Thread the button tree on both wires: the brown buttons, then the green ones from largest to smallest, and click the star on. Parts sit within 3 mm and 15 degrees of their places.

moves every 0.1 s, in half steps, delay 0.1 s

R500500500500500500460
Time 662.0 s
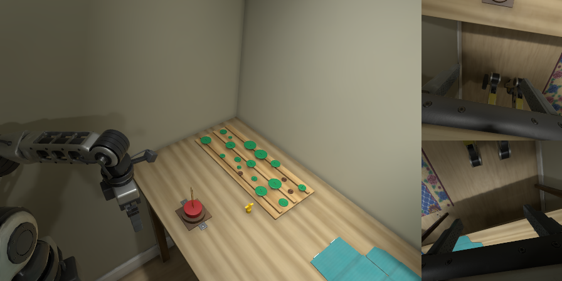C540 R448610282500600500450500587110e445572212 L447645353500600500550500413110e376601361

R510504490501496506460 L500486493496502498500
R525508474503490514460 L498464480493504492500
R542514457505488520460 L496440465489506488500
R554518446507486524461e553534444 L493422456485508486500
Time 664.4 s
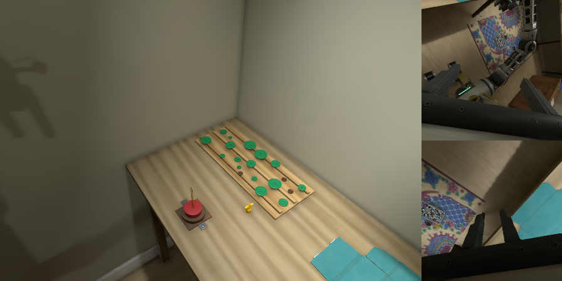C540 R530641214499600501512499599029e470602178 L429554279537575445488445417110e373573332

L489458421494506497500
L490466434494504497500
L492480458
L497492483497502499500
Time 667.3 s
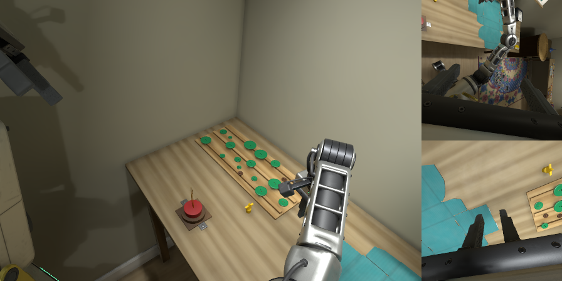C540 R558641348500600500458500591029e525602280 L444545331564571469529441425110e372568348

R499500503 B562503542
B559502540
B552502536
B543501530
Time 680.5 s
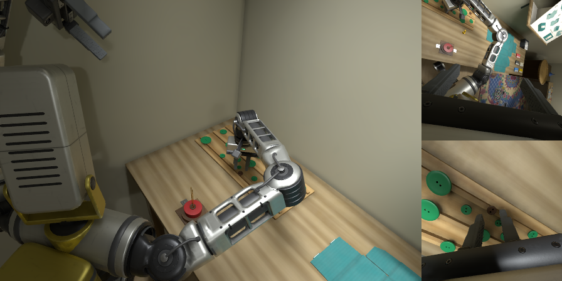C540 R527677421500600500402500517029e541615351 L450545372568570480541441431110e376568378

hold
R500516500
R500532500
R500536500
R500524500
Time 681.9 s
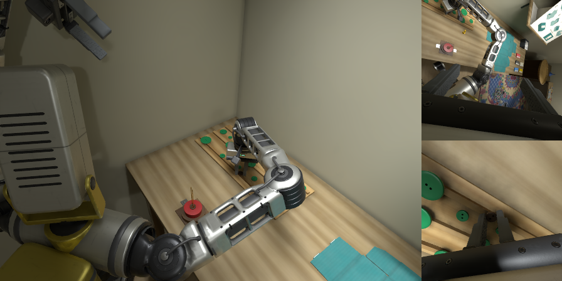C540 R527683421500600500402500518019e542618351 L450545372568570480541441431110e376568378

R496462498500502500494
R486442487500512500500
R470432471500528500500
R453430453500546500500e500462468
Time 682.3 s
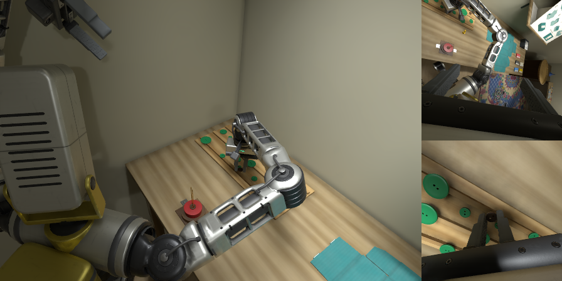C540 R526676420500600500402500521019e542616350 L450545372568570480541441431110e376568378

R439436441498562501500e501460461
R432444433498572501500e501464461
R432446433498578501500e498466464
R432448433498580501500e495466466
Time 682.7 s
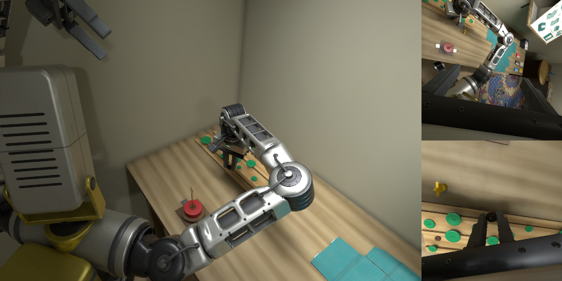C540 R514662408500600501420500560019e542608342 L450545372568571480541441431110e376568378

R429448432498580501500e489462469
R429456432498574501500
R433468435498564501500
R439484441500552500500
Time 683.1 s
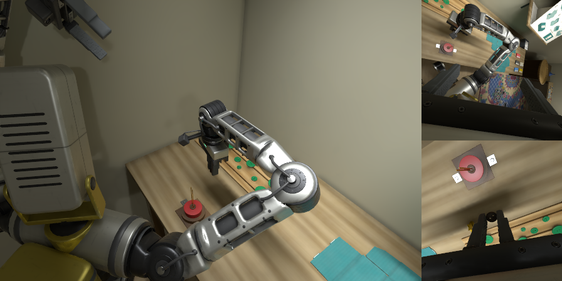C540 R499652394500600500465500594019e540600335 L450545372568570480541441431110e376568378

R445498448500540500500
R456506459498526501500e490480490
R466508469499514503500
R479506480
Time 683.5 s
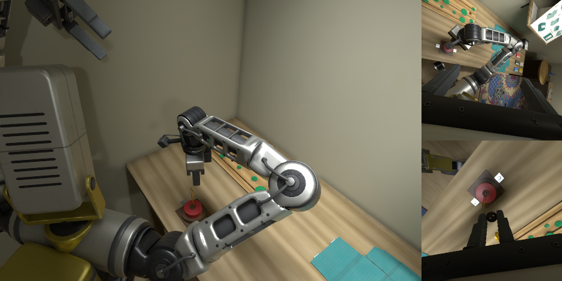C540 R487650382501600500495500600019e538595331 L450545372568570480541441431110e376568378

R491502492500502500500
hold
hold
hold
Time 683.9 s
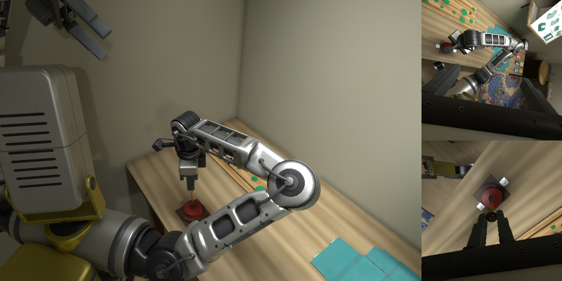C540 R484651380500600500498500600019e537594331 L450545372568570480541441431110e376568378

R500508500
R500514500
R500516500
R501516502
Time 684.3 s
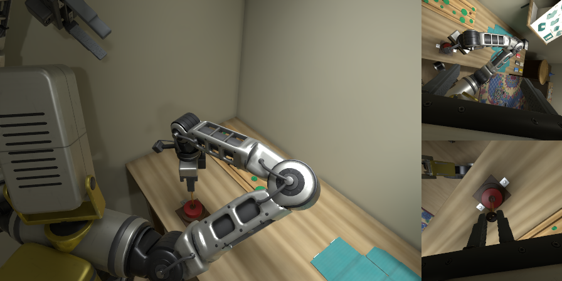C540 R484653380501600500498500600019e538595331 L450545372568570480541441431110e376568378

R501518502
R500522500
R499532498
R500542500
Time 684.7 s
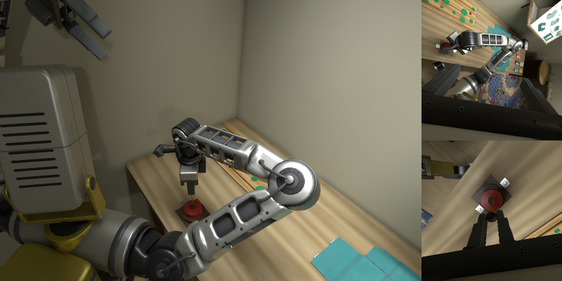C540 R484657380501600500498500600019e538596332 L450545372568570480541441431110e376568378

R502548499e505510509
R500548500e503508510
R500548500e502510512
R500546500
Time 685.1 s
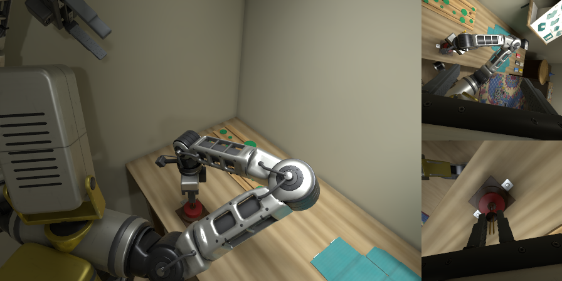C540 R484667380500600500498500600019e539598335 L450545372568570480541441431110e376568378

R500534500
R500520500
R500510500
hold
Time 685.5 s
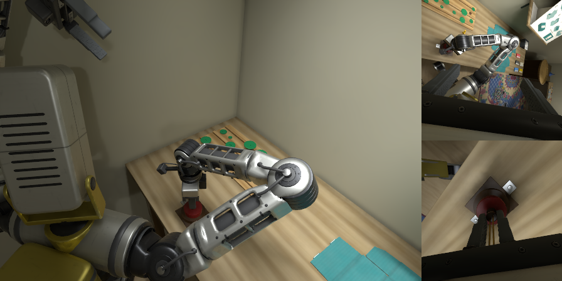C540 R484674380500600500498500600019e539600337 L450545372568570480541441431110e376568378

hold
hold
R500500500500502500510
hold
R500500500500500500500
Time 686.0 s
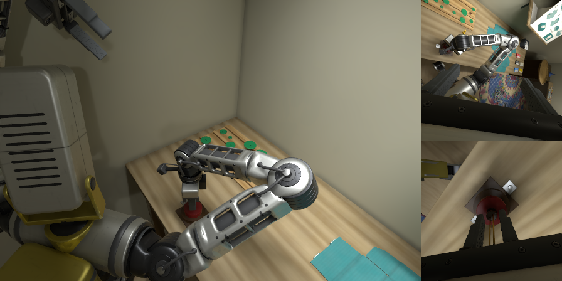C540 R484674380500600500498500600029e540600337 L450545372568570480541441431110e376568378

hold
R500482500
R500452500
R500422500e494478473
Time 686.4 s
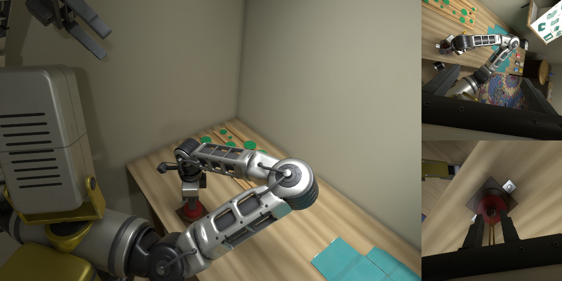C540 R484671380501600500498500600029e540600337 L450545372568570480541441431110e376568378

R500404500e490472471
R514406504500498500500e495482471
R538422510500496500500e505498472
R565450518498492501500e516516472
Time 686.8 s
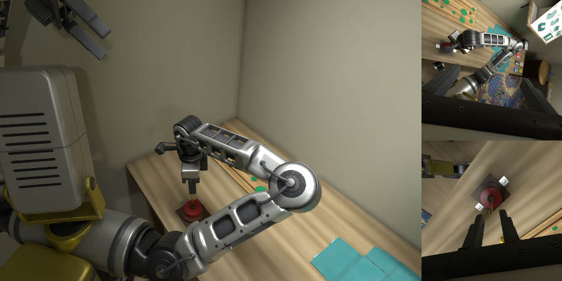C540 R487652380500600501497499600029e538596331 L450545372568570480541441431110e376568378

R588482521498488501500
R599508524500484500500
R602524525501480497500
R599534524501478497500
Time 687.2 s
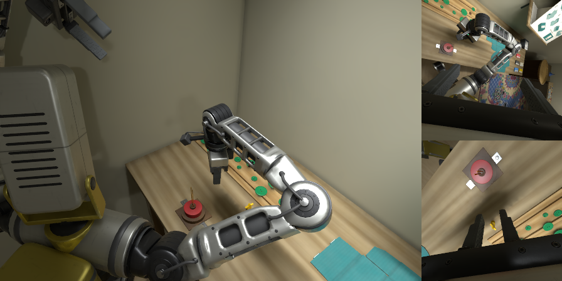C540 R505649385499600500487500599029e543602325 L450545372568570480541441431110e376568378

R597540525499478498500e518538487
R597544525500476500500e513532490
R597544525502476499500e511530491
R596544523501476497500
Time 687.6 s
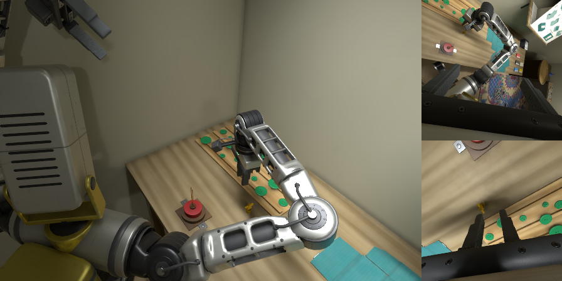C540 R526657390499600500470500596029e548611322 L450545372568570480541441431110e376568378

R595542524501476497500
R595542526500476500500
R595542526500478500500
R592540524501480497500
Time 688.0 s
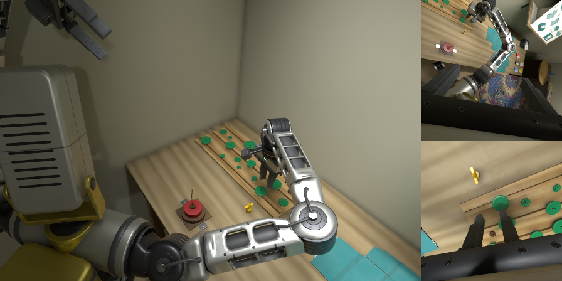C540 R547666395499600500454500589029e549617323 L450545372568570480541441431110e376568378

R584536521501484497500
R571534519502488499500
R558532517502490499500
R545528514
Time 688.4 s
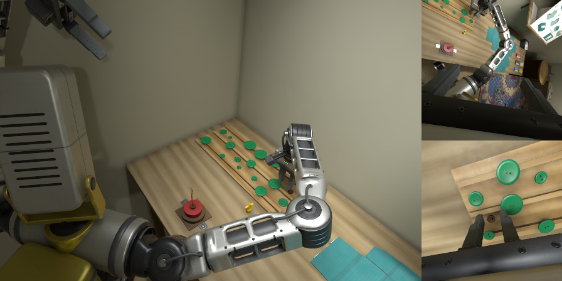C540 R564674399499600500445500583029e549619328 L450545372568570480541441431110e376568378

R534524511501496497500
R520516507
hold
hold
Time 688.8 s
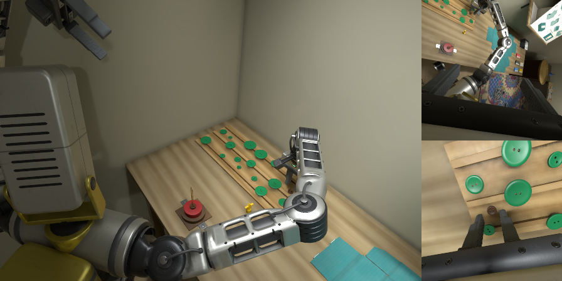C540 R570679401500600500443500582029e549621332 L450545372568570480541441431110e376568378

R500500500
hold
R500510500
R500528500
R499536498e504518500
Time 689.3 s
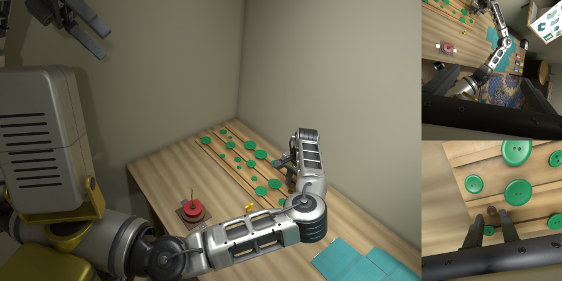C540 R570680401500600500443500582029e549621332 L450545372568570480541441431110e376568378

R500530500e504522495
R500518500
R500508500
hold
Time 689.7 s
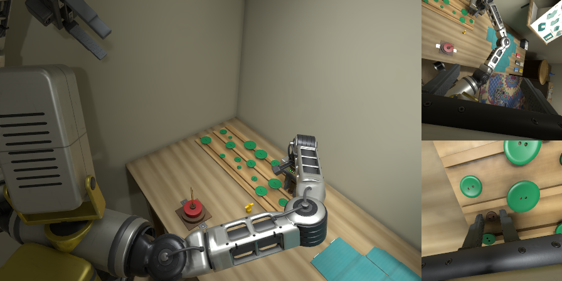C540 R570686401500600500443500582029e550625332 L450545372568570480541441431110e376568378

hold
R500500500500500500486
hold
hold
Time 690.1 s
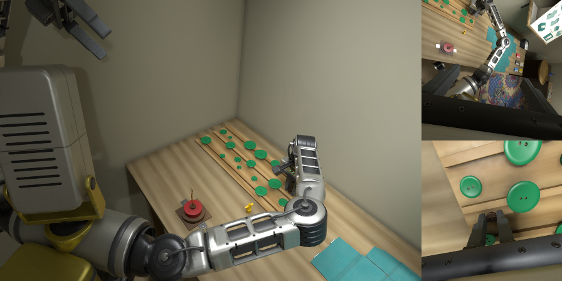C540 R570686401500600500443500582019e550625332 L450545372568570480541441431110e376568378

hold
R499488498501500502494
R497466499
R485448497500500500500
R463440491
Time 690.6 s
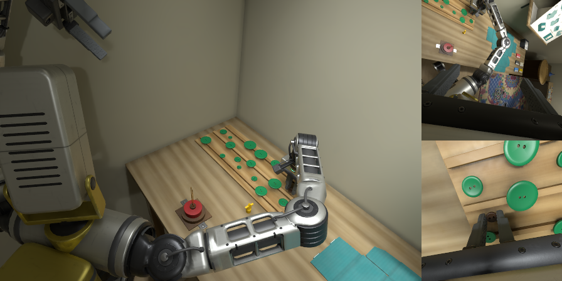C540 R570683401500600501443499582019e550624332 L450545372568570480541441431110e376568378

R438444485500502500500
R419452479
R409458478498504501500
R405462476498504501500
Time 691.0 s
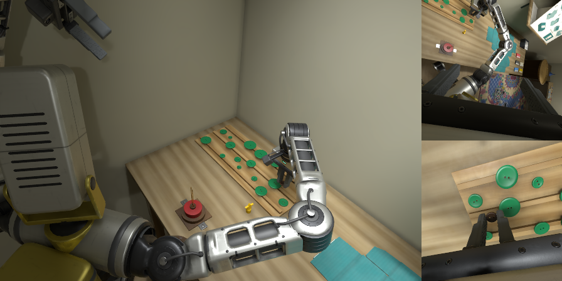C540 R558671398500600501443499583019e550621326 L450545372568570480541441431110e376568378

R404464477498504501500
R404464477e497482490
R404464477500504500500e495478496
R404464477e494478501
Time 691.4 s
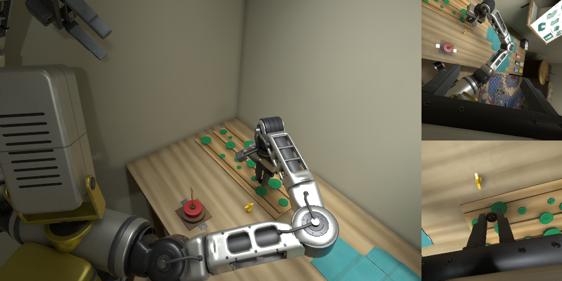C540 R538663393501600500446500584019e550619323 L450545372568571480541441431110e376568378

R404464477499504503500e492476509
R404464477499504503500e488470516
R404466477498504501500e486464520
R404468477
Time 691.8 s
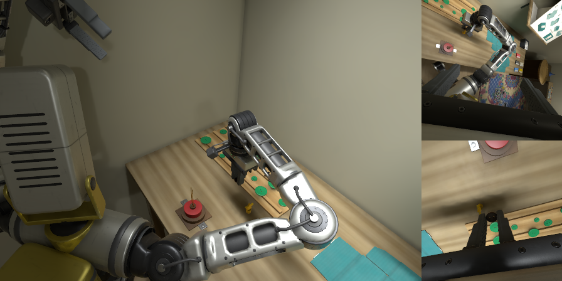C540 R517655388501600501448500586019e548614324 L450545372568571480541441431110e376568378

R406474477499502503500
R413486481501504502500
R423496482
R436504484e481470523
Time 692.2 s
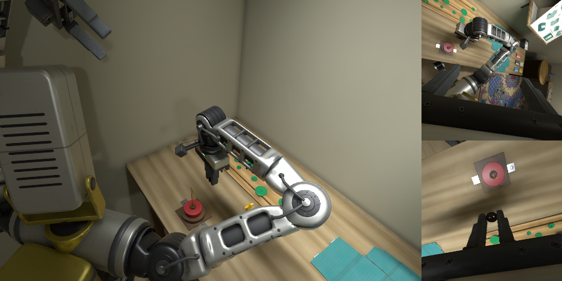C540 R497650383501600501450500587019e544606330 L450545372568570480541441431110e376568378

R449508488
R461508492
R475506496
R489504497
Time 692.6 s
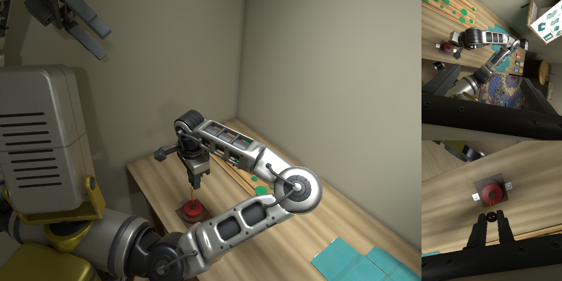C540 R486651380501600501451500587019e541601334 L450545372568570480541441431110e376568378

hold
hold
hold
R501506502500502500500
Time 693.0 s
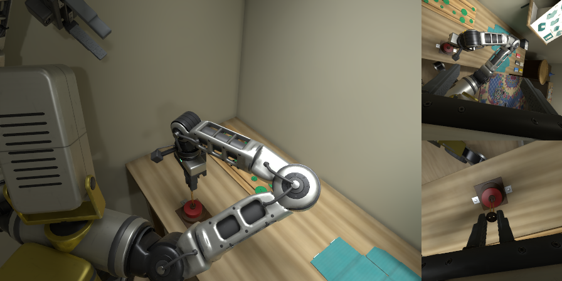C540 R484651380500600500451500587019e541600335 L450545372568570480541441431110e376568378

R501512502
R500516500
R500516500
R500516500
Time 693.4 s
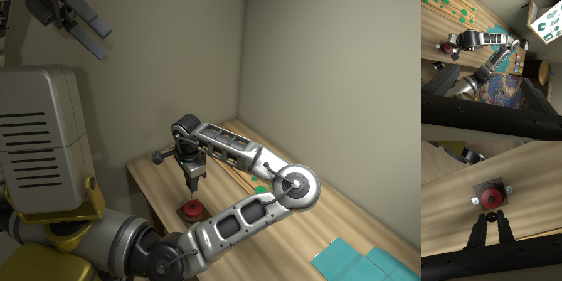C540 R484654380500600500451500587019e541601335 L450545372568570480541441431110e376568378

R500520500
R500532500
R500542500
R500548500e504510507
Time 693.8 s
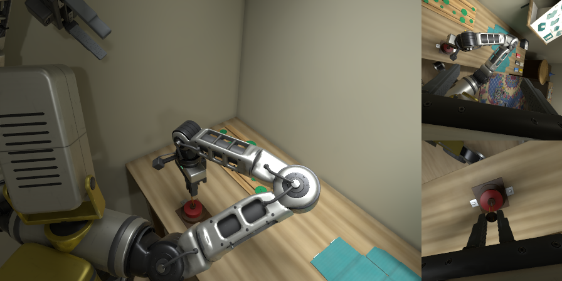C540 R484660380501600500452500587019e542603336 L450545372568570480541441431110e376568378

R500548500e502510508
R499548498e503514510
R500546500e503514510
R500534500
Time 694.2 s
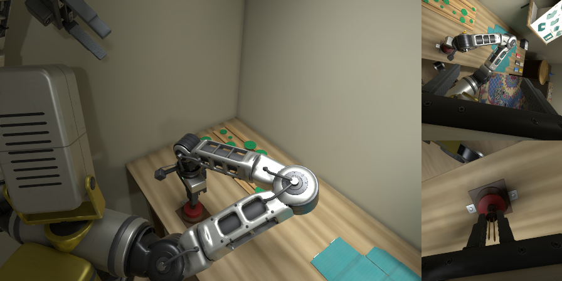C540 R484670380501600500452500587019e542606338 L450545372568570480541441431110e376568378

R500520500
R500510500
hold
hold
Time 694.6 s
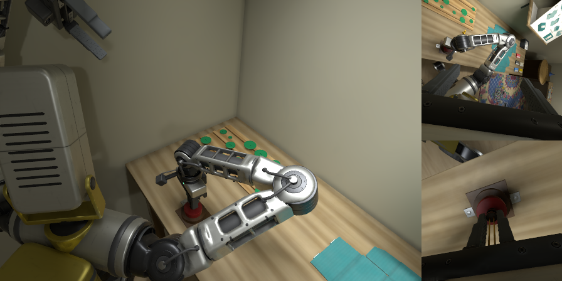C540 R484674380500600500451500587019e543607339 L450545372568570480541441431110e376568378

hold
R500498500500500500540
R500500500500500500540
R500500500500500500523
hold
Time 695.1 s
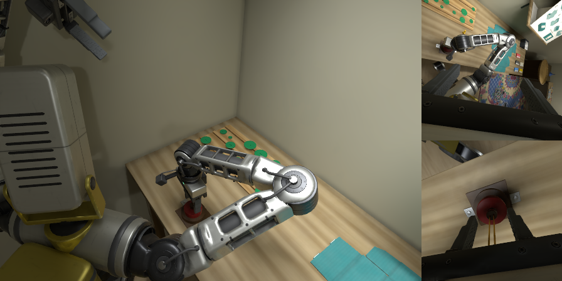C540 R484674380501600500451500587059e543607339 L450545372568570480541441431110e376568378

R500482500
R500452500
R500424500
R500406500
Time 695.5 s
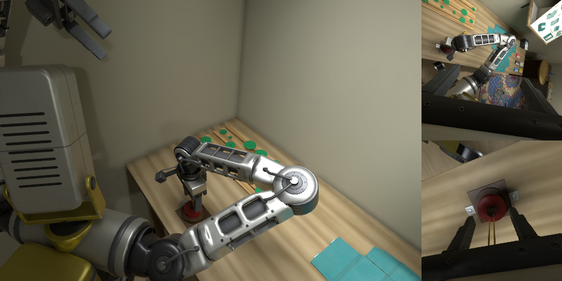C540 R484669380500600500452500587062e543606338 L450545372568570480541441431110e376568378

R507408512498504501500e487468485
R521420532498512501500
R536448555498524504500
R551480572497536506500
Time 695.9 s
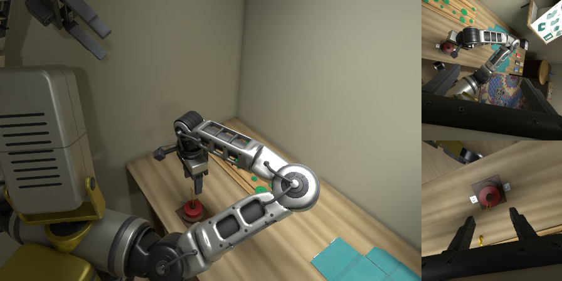C540 R486650383500600500455500589062e540600335 L450545372568570480541441431110e376568378

R557506583498548508500
R559520586499556510500e498510524
R556528586500562512500e498510524
R556532586501566513500e499514526
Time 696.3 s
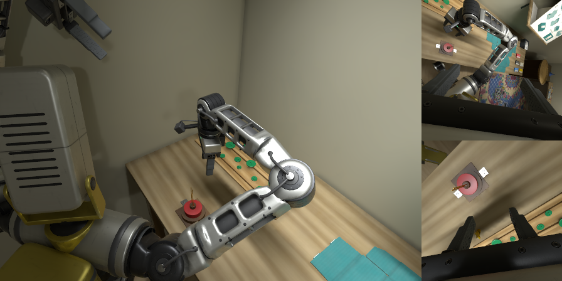C540 R498649400493600499487500599062e540602340 L450545372568571480541441431110e376568378

R556534586502570512500
R558534585504572511500
R556534586507572512500
R556534586509574511500
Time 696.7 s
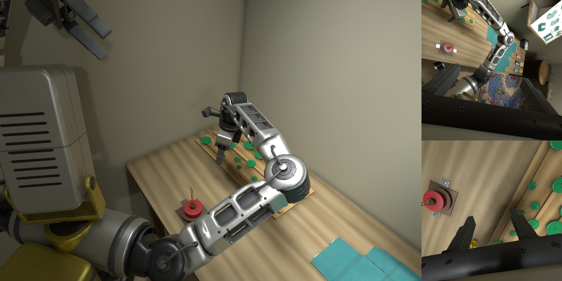C540 R510656418484599505537501593062e539606346 L450545372568570480541441431110e376568378

R559536586510574510500
R559534586511572507500e487512533
R559534586513568506500e482510540
R557534587512562505500
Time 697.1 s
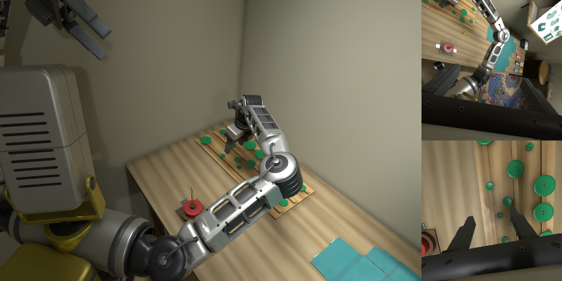C540 R522663436483596520579501561062e538610353 L450545372568570480541441431110e376568378

R557532583511556503500
R551530577510548501500
R544528565510538501500
R535528554507528500500
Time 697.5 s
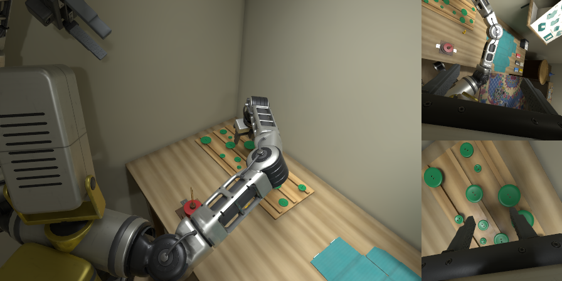C540 R534669453492594533597500524062e532614364 L450545372568571480541441431110e376568378

R528526541504518500500
R520524530503510498500
R513518518
R505508509502502499500
